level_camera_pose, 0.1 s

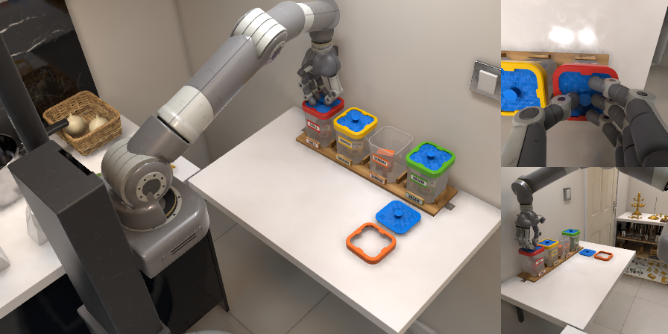R 112 1020 1408, 0 100 0, -68 0 74, 18, tips 0 -20 175, 30 14 176, 0 21 178, -30 14 176. Camera 1193, -8 67 74, 99 11 0
R528755602500600500432500574018t500500500i500500500m500500500r500500500

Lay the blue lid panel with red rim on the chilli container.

R528756602500600500432500574003t500506498m500491497
